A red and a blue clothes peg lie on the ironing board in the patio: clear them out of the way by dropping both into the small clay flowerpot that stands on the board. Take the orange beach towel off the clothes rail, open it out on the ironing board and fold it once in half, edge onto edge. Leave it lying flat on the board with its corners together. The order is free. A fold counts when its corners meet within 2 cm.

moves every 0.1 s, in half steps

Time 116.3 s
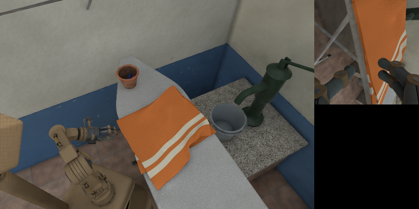C555 R445720365580554526552416517031t500477622i510522623m490522623e433676310

R514518525
R519526534
R521528540
R523520536
R523510526
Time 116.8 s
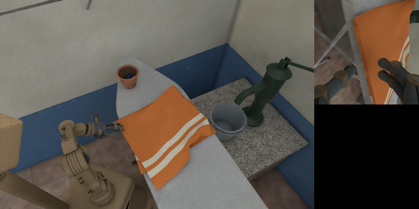C555 R450726374580554525552416517031t500477622i510522623m490522623e429675316

R518504516
R513502510
R509496505
R506490501
R504486499
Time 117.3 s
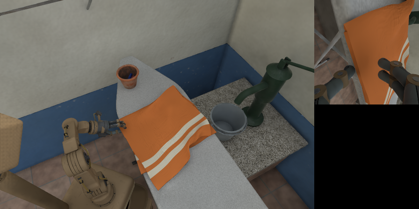C555 R452725376580554526552416517031t500477622i510522623m490522623e429675316

R503484500
R506484501
R510486500
R514488499
R513490497
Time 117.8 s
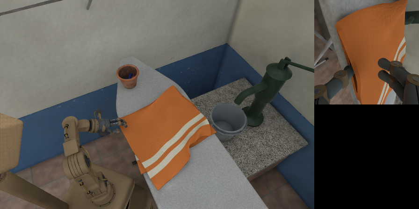C555 R454721375580554526552416517031t500477622i510522623m490522623e430675314

hold
hold
hold
R508500501
R514500499
R522498496
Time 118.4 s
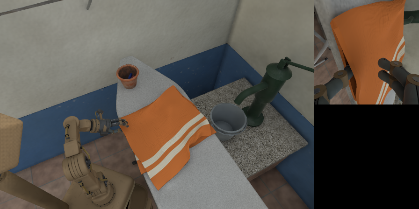C555 R456720375580554526552416517031t500477622i510522623m490522623e430675313

R525498496
R523498497
R518498496
hold
hold
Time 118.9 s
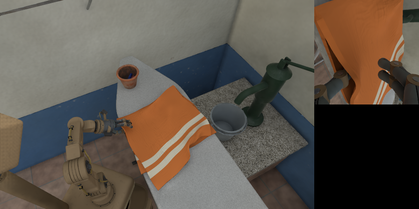C555 R460720374580554526552416517031t500477622i510522623m490522623e431676310

hold
hold
R504500502
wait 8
Rt500505500i500495500m500495500
hold
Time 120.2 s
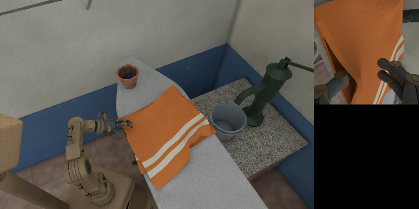C555 R460720374580554526552416517027t500479622i510520623m490520623e431676310

Rt500505500i500495500m500495500
Rt500505500i500495500m500495500
Rt500505500i500495500m500495500
Rt500505500i500495500m500495500
Rt500505500i500495500m500495500
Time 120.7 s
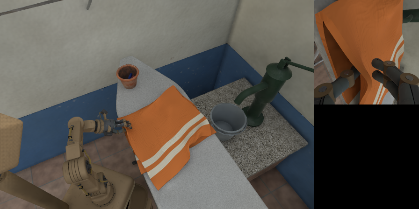C555 R460720374580554526552416517014t500486622i510513623m490514623e431676310

Rt500505500i500495500m500495500
Rt500505500i500495500m500495500
Rt500505500i500495500m500495500
Rt500505500i500495500m500495500
Rt500505500i500495500m500495500
Rt500507499i500494499m500493499
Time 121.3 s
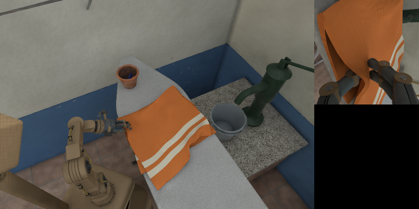C555 R460720374580554526552416517003t500491623i510508624m490508624e431676310

Rt500502499i500493499m500492499
Ri500492498m500493498
Rt500510496i500493497m500492497
Rt500520491i500488493m500487493
Rt500527485i500482489m500481489
Rt500527484i500480489m500479488
hold
Rm500479489
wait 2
R498500507
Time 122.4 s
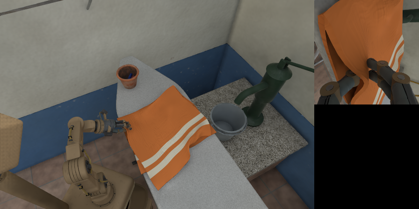C555 R460720374580554526552416517000t500492623i510506624m490507624e431676310

R494496515
R487494525
R480492533
R478494537
R478500537
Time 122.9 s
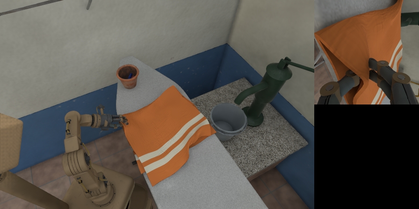C555 R456718381580554526552416517000t500492623i510506624m490506624e428676317

R479504534
R479506534
R484506528
R492506516
hold
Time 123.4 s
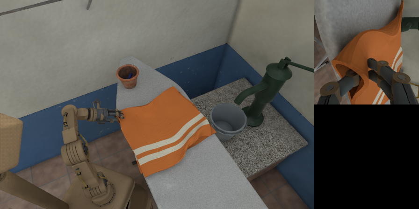C555 R450719389580554526552416517000t500492623i510506624m490507624e425677326

R501500502
hold
hold
hold
R497504505
R490508510
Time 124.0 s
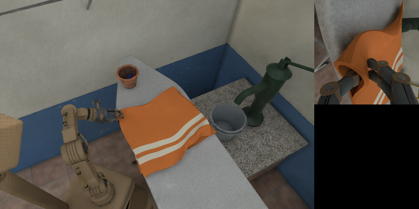C555 R450719389580554526552416517000t500492623i510506624m490507624e425677326

R485512514
R484512518
R488510514
R493506508
R498502504
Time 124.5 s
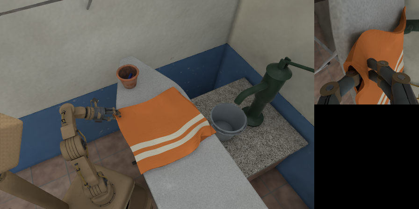C555 R446722392580554526552416517000t500492623i510506624m490507624e422678331

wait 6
R501500502
hold
hold
Ri500480489m500480489
Rt500518490i500487493m500487493
Rt500503496i500500497m500499497
Rt500493499i500509499m500508499
Rt500491499i500510499m500509499
Rt500490500i500510500m500510500
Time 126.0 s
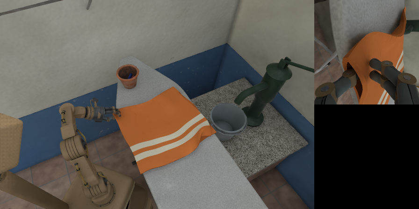C555 R446722393580554526552416517011t500487622i510512623m490512623e422679331

Rt500495500i500505500m500505500
Rt500499500i500501500
R502500499
R498496497
R492494496
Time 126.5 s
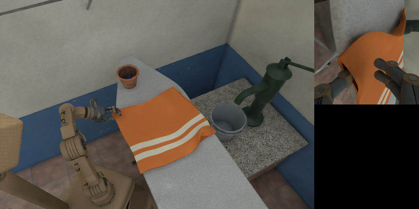C555 R445722392580554526552416517020t500483622i510517623m490517623e422678330

R484494492
R473496488
R462498484
R459498484
R471498489
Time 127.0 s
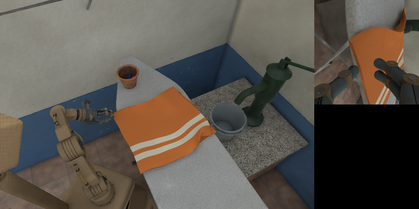C555 R437721389580554526551416517020t500483622i510516623m490517623e420679330

R488500494
hold
hold
hold
R513482500498498501500t500494500i500506500m500506500
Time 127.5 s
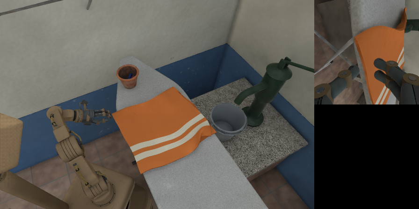C555 R435720388580554526552416517020t500483622i510517623m490517623e419679330

R527460499498496504500t500488500i500512500m500512500
R542444495499494506500t500488500i500512500
R552440492498492507500m500508500
R565448485497490505500
R575460479498486504500
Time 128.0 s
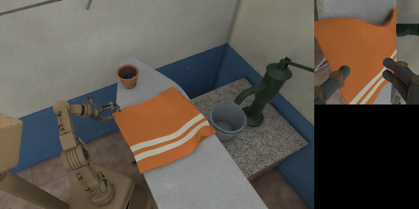C555 R449706385574560531555420523044t500470622i510529623m490529623e427676320

R583474470498484504500
R587486465497484502500
R588494464495484504500
R588496464497484505500
R588496464498484504500
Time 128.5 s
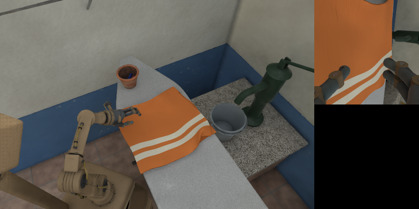C555 R472702376565564541554423534045t500470622i510529623m490529623e429677302

R588498464497482502500
R587500462498482501500
R589500461503482500500
R590502460503482498500
R590504460505484496500
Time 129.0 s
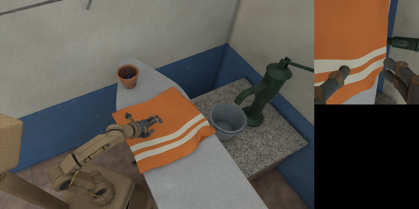C555 R495702365557564552547423542045t500470622i510529623m490529623e419677306

R590508460506484495500
R589510458507482492500
R586510458508480491500
R586512458510482490500
R586514458510482490500
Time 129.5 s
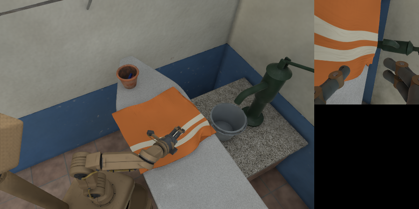C555 R519704353550555567534416543045t500470622i510529623m490529623e435676314

R585516459510482490500
R580520466510482490500
R573522473509484493500
R562526485509486493500
R552532495509488493500
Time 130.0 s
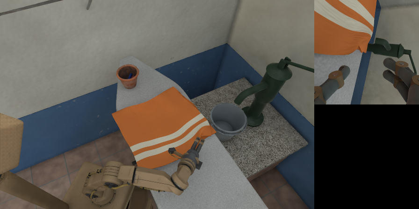C555 R538710346542544579521410539045t500470622i510529623m490529623e460684309

R542532502509492493500
R535528506509494495500
R519516505
hold
hold
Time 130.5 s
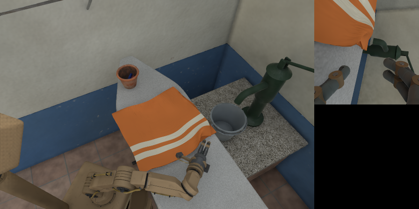C555 R544715346540539583517408535045t500470622i510529623m490529623e469691308

hold
hold
R497506510500492500500
R495512519500486500500
R495514527500482500500
R498516530500478500500
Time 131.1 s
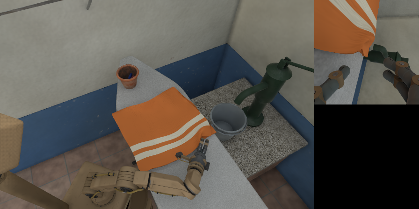C555 R543716350533539586514408536045t500470622i510529623m490529623e471694308

R504512525500484500500
R509506521500490500500
R503502523500494500500
R498502527500496500500
R492500529500496500500
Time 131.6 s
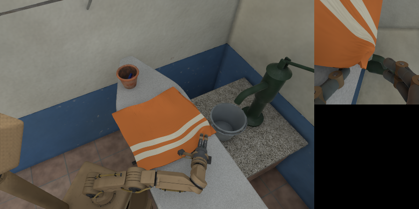C555 R543718356524539589510408538045t500470622i510529623m490529623e477700310

R489500531500496500500
R488500530
R489502529500498500500
R491500527
R494498528500500500500
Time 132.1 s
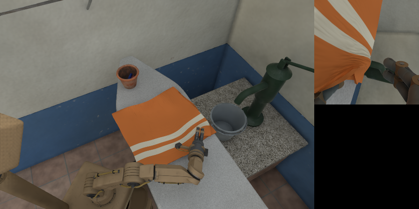C555 R540718364522539589509408538045t500470622i510529623m490529623e475697314

R501496524500502500500
R509492521500504500500
R515490516500506500500
R514490512
R509494505500502500500
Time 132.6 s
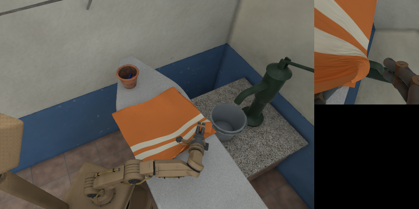C555 R542716369525539589510408538045t500470622i510529623m490529623e475698316

R504498502
hold
hold
hold
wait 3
R499476493502500499500
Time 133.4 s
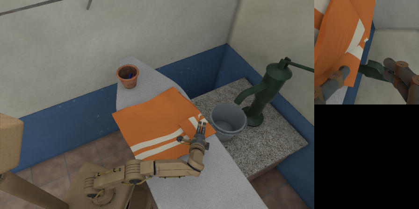C555 R543715369525539589510408538045t500470622i510529623m490529623e476698316

R499452486
R490446485
R480452488503498500500
R459464489501494502500
R441478490498492501500
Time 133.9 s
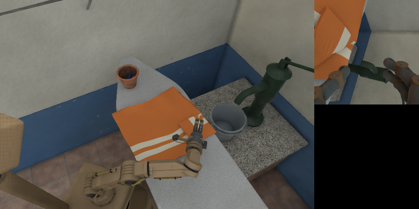C555 R536703365523538590510408537045t500470622i510529623m490529623e473694314

R435496492496490501500
R435514492496490501500
R444526493494492502500
R455534495494492502500
R470546498496492501500
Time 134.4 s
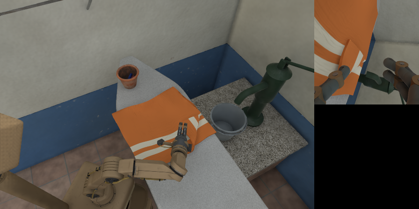C555 R521708363516542589507409541045t500470622i510529623m490529623e459683313

R483550498498494501500
R493534501
hold
hold
hold
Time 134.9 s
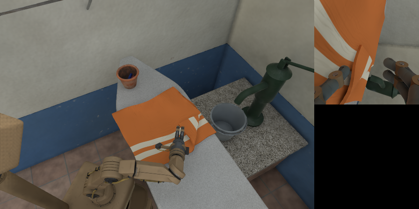C555 R519714362514542590507409541045t500470622i510529623m490529623e458683313

R506504501497502500500
R512506499497508500500
R518508496496512501500
R522508496496516501500
R523510494496520501500
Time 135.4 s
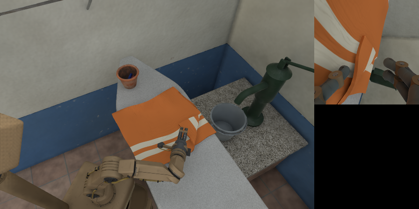C555 R523716362522544587511410543045t500470622i510529623m490529623e458683313

R523510494496520501500
R523508497496518501500
R523508500498516501500
R524504504498514501500
R522502508500512500500
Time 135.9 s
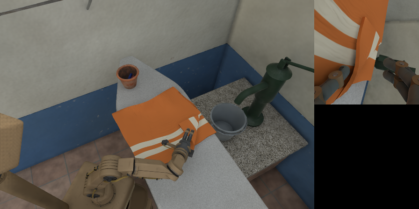C555 R530718361535547581519412543045t500470622i510529623m490529623e457682314

R520502512
R517502515500504500500
R518500516
R518500516500500500500
R515500516500498500500
